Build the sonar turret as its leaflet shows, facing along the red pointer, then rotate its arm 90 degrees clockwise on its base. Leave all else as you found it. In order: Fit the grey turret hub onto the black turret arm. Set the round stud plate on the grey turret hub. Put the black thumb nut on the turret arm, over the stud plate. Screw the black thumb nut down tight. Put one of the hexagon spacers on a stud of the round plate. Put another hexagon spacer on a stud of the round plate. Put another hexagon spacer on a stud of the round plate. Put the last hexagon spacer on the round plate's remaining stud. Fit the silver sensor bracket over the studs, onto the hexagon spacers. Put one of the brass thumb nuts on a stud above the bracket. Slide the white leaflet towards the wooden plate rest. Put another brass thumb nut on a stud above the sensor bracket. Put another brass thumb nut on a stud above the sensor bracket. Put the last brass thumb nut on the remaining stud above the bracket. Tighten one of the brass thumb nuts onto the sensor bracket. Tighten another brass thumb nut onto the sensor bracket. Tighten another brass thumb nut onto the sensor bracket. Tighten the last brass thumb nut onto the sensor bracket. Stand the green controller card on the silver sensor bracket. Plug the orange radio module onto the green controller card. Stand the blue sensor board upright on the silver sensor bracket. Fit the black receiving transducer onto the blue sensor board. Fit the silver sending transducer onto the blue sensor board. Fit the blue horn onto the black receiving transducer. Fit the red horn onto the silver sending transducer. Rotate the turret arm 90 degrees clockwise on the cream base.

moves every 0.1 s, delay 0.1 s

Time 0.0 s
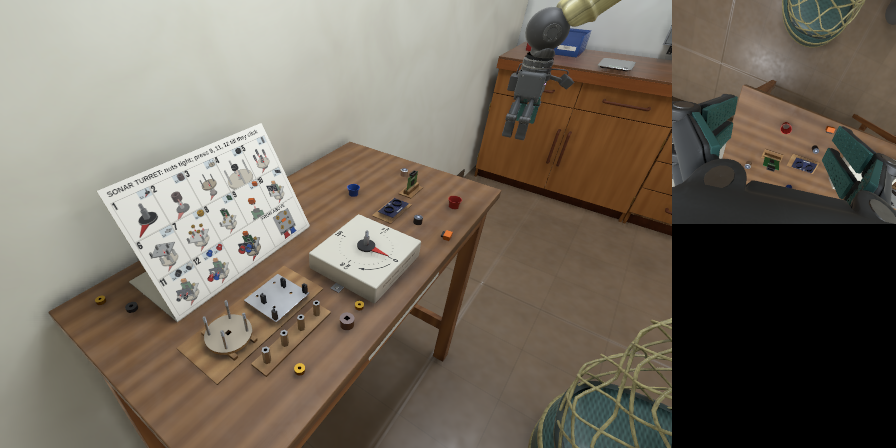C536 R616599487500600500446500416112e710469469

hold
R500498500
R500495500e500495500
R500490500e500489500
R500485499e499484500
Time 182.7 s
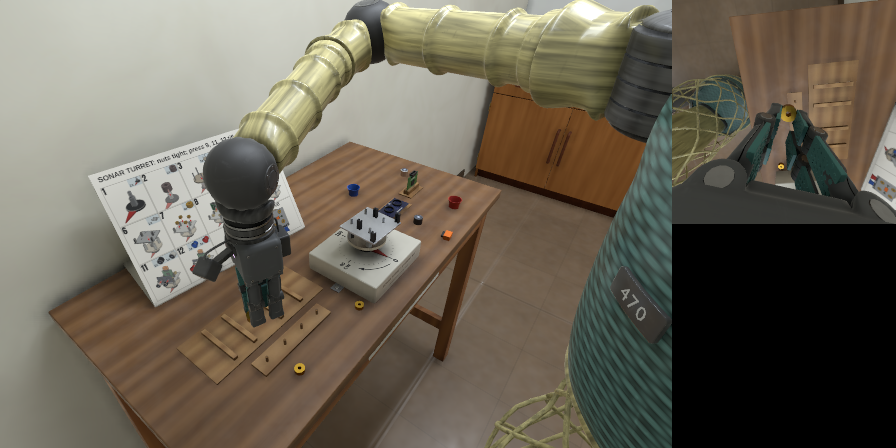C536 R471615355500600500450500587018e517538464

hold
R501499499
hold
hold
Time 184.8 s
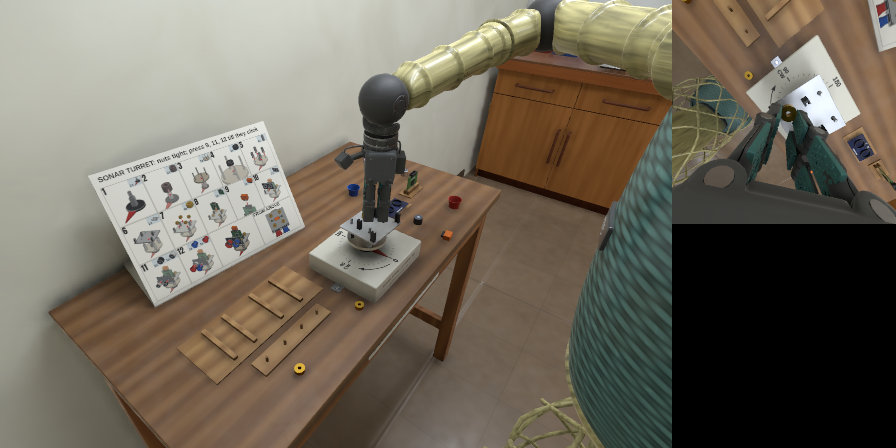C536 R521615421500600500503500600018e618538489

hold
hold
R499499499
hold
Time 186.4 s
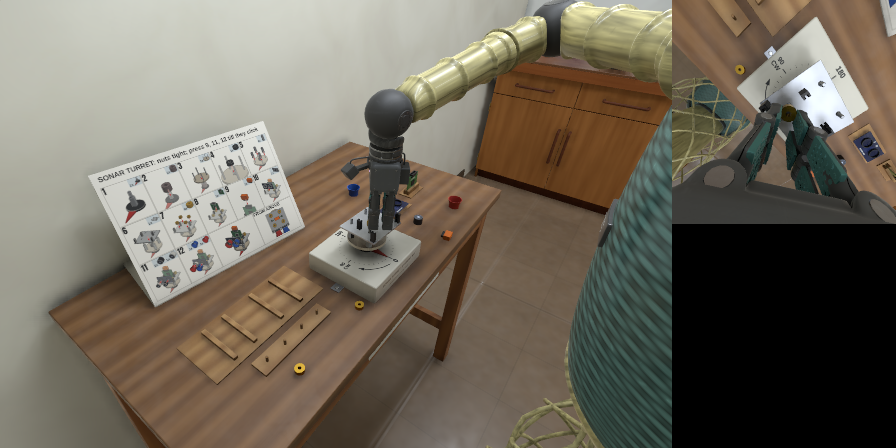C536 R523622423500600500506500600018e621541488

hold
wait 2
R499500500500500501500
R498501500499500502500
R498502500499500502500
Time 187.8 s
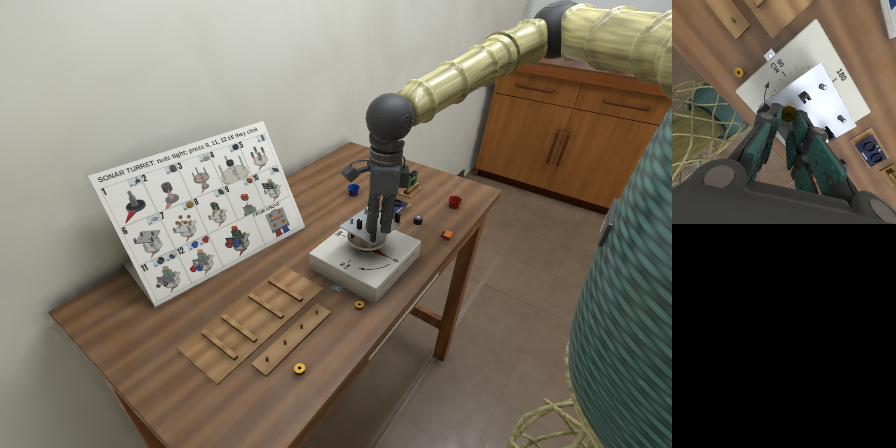C536 R522624423498600499506501600018e621542488

R499501500
R500502499
R500504499
R500506499
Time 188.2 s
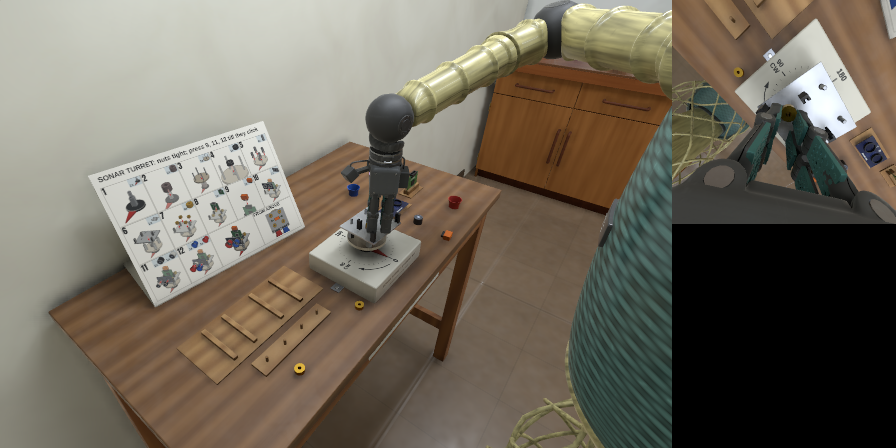C536 R522624423498600499506501600018e621542488

R500505499
R500504499
R500504499500500500500
hold
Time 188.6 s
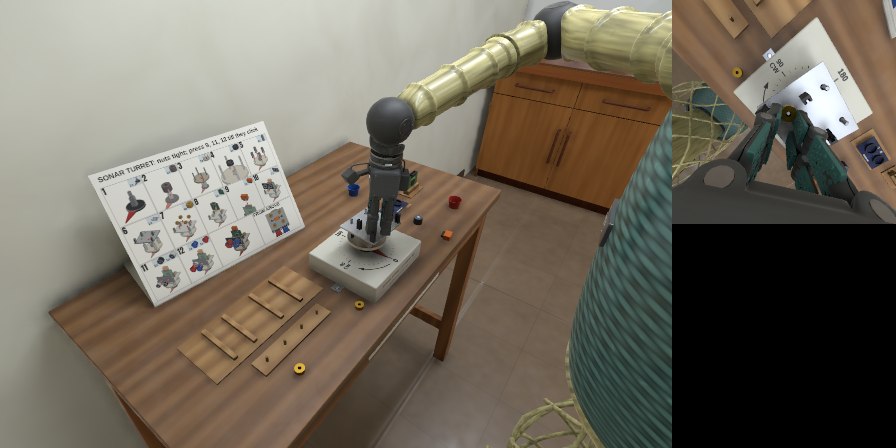C536 R522625423497600500506500600018e621542488

hold
R499500500500500500500
hold
hold
hold
R500500500
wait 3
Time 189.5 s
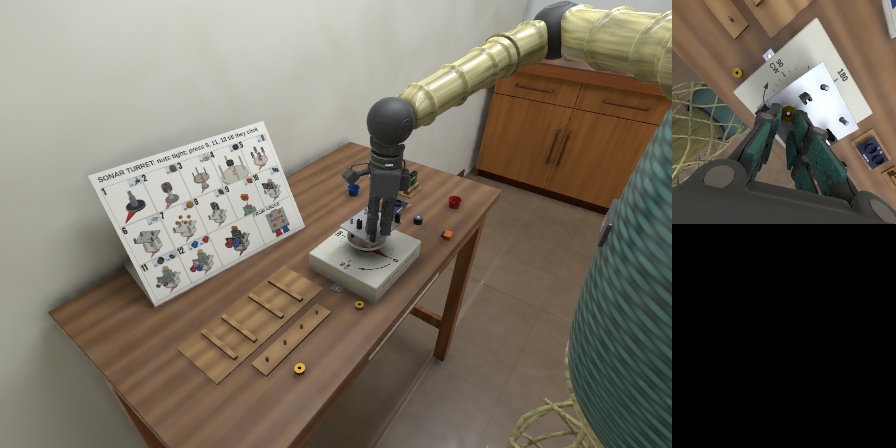C536 R522625423497600500506500600018e622542488

R500500499500500500515
R500500499500500500510
hold
hold
R500498499
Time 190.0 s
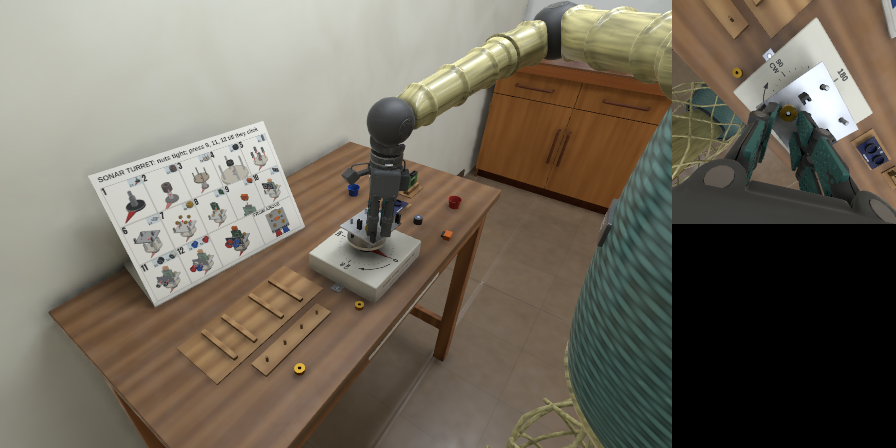C536 R522626423497600500506501600028e622542488

R500491499
R499481501
R495471511499498504500
R491470525498496509500
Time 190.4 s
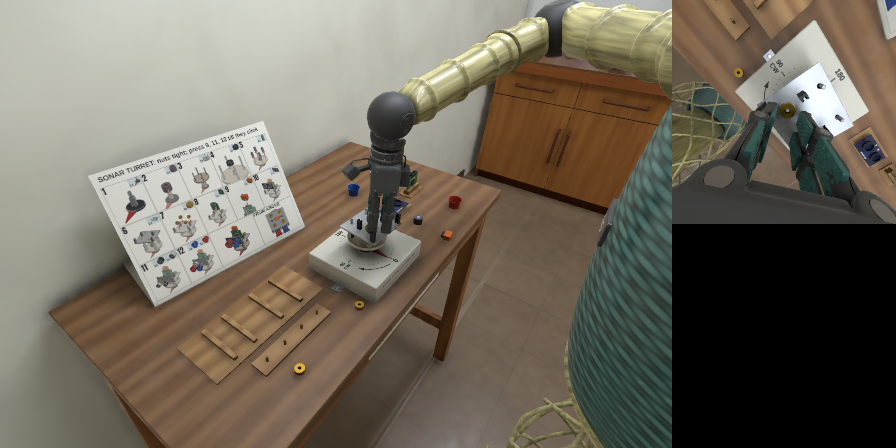C536 R522620424496600500505501600028e624538489

R486485542496493515500e544498499
R481501556495491519500e550507497
R478508562493490521500e550508496
R477507561492490521500e539507495
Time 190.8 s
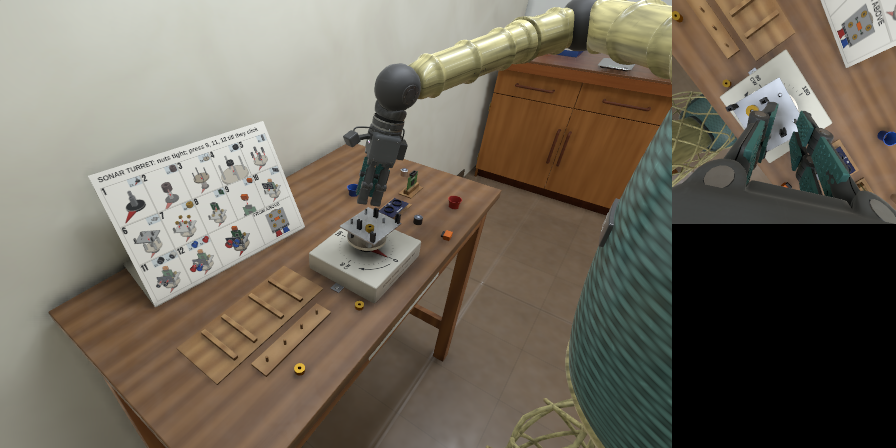C536 R515615443475596492493507600028e643539488

R478506556489491519500e527510495
R479506553487491517500e516511497
R476508550485490517500e502519498
R472510547484490516500
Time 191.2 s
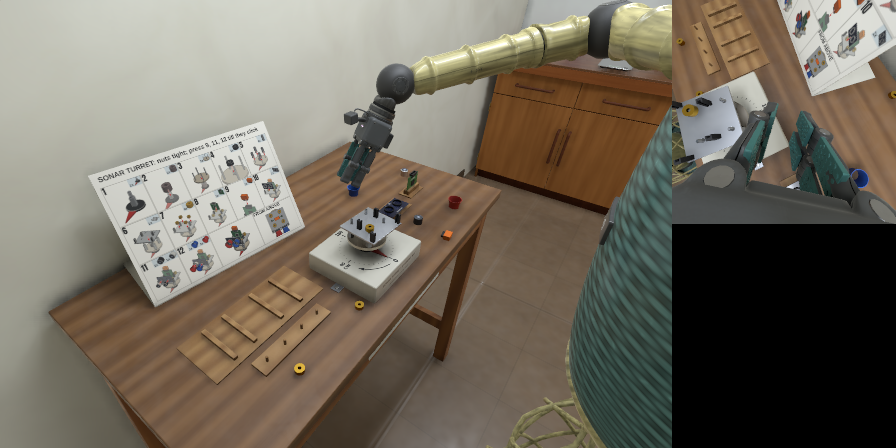C536 R507617464455586474478518596028e650542487

R468513541483490514500
R462518532482489512500
R458520525481489511500
R459520518482490509500
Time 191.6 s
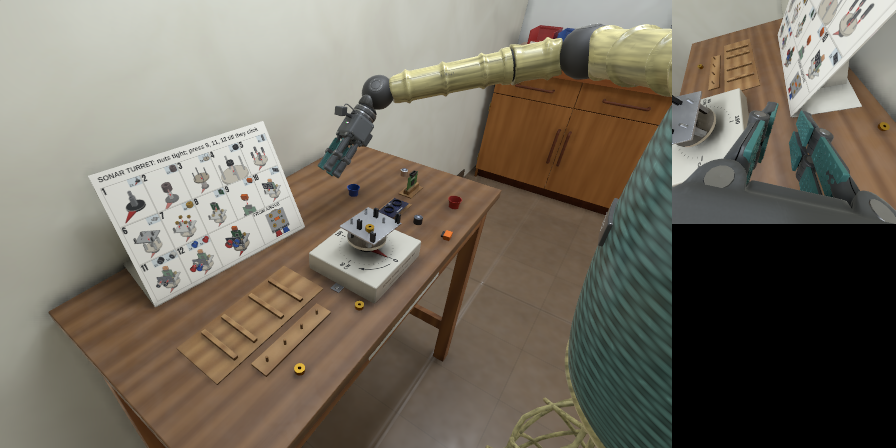C536 R494622483446565446458535584028e638555486

R462519513484491507500
R469516504489493504500
R477513496493496502500
R485508492497498501500
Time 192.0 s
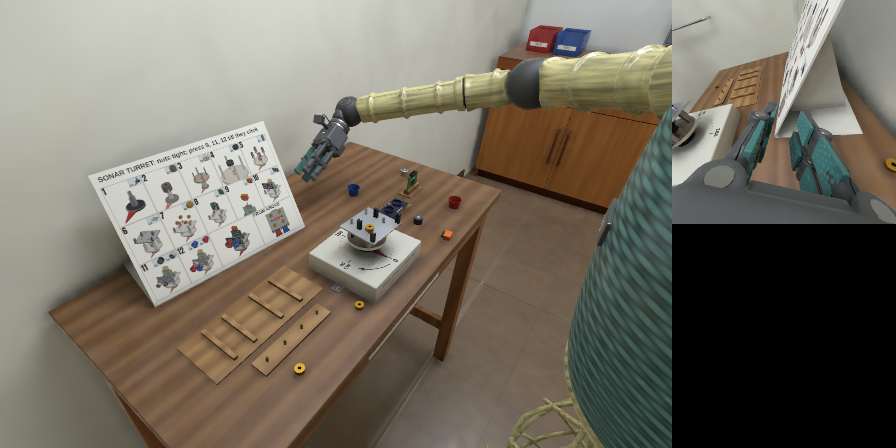C536 R479631490449544426443547567028e612570482

R492506492499499501500
R495503494
R497503496
R497501496
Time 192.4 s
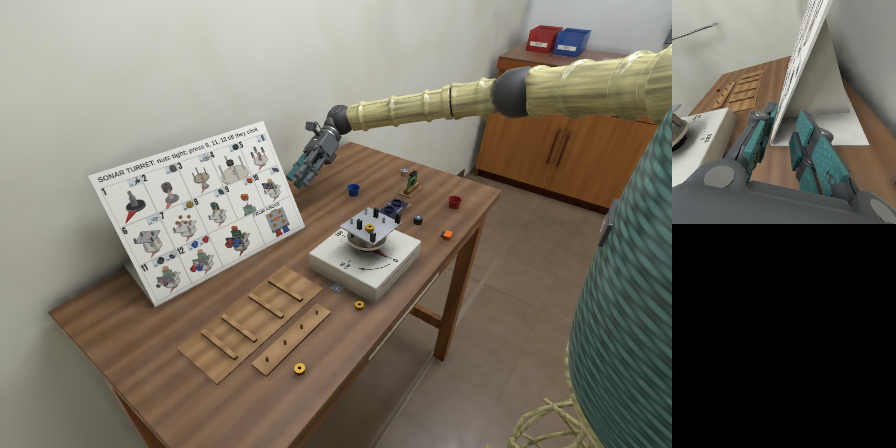C536 R474633487450541423441549564028e605573480

R498501496
hold
hold
hold
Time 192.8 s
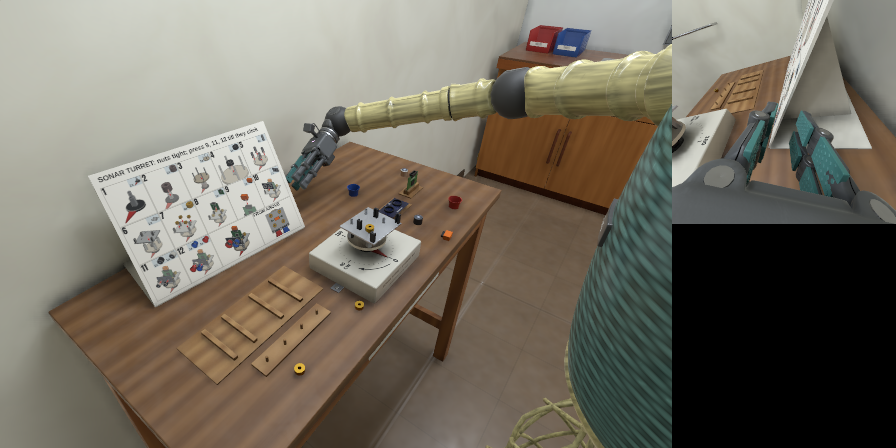C536 R473634486450541423441549564028e605574480

R496502493
R493505487
R491507483
R491507483
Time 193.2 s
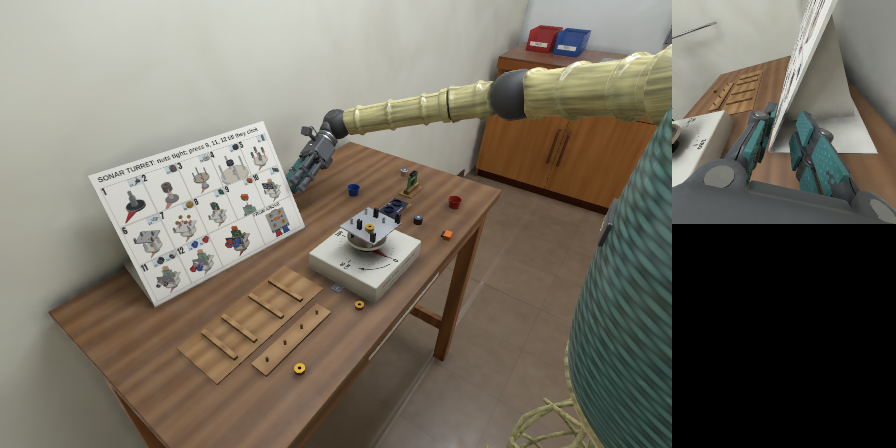C536 R471636482450541423441549564028e604575479

R491507484
R492506486
R493505488
R494505489
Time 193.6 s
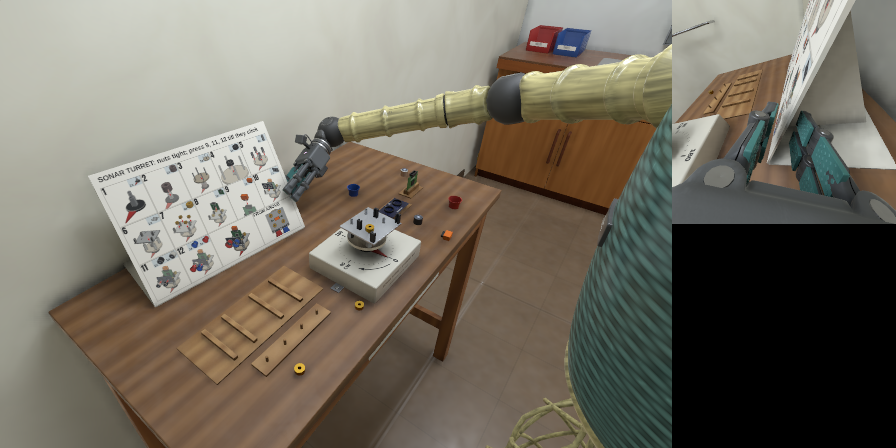C536 R468638476450541423441549564028e603576478

R496503493
hold
hold
hold
R500499500500500500472
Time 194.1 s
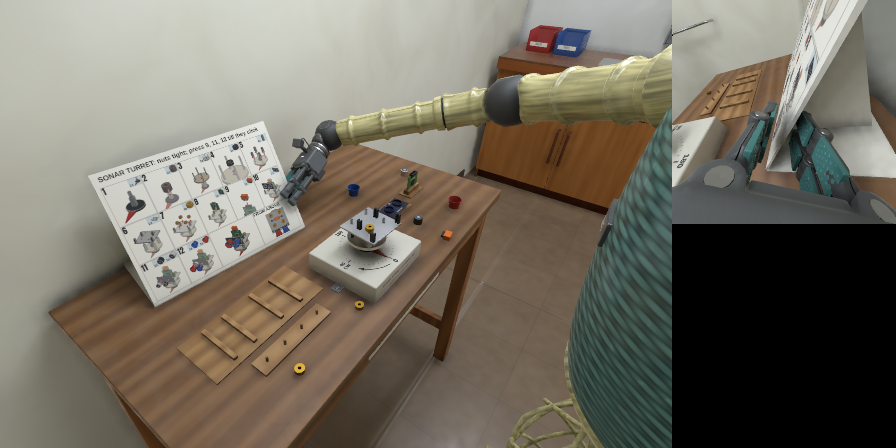C536 R466640474450541424441549564028e601577477

hold
hold
R500500499
hold
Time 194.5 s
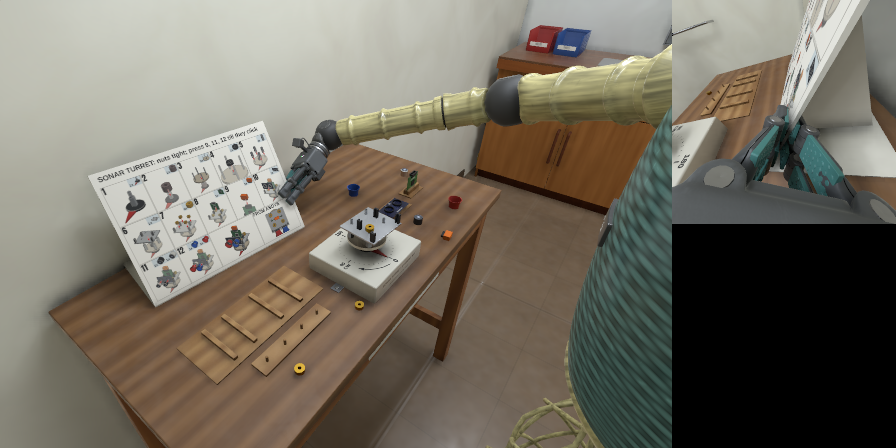C536 R466639474450541423441549564003e601577477

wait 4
R501500499500499500500
R501500499500498500500
R501500499501497500500
R502500498501496500500
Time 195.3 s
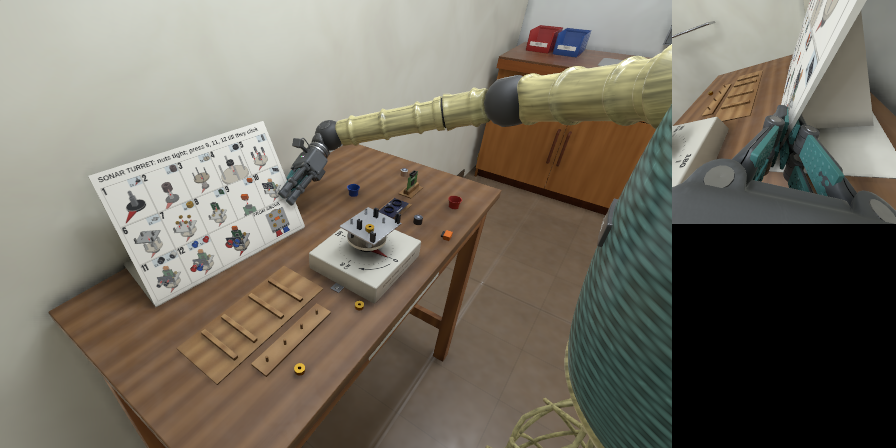C536 R467639474451540422440549563003e601577477

R502500498501495500500
R502500499501495501500
R502500499501496501500
R502500499501496500500
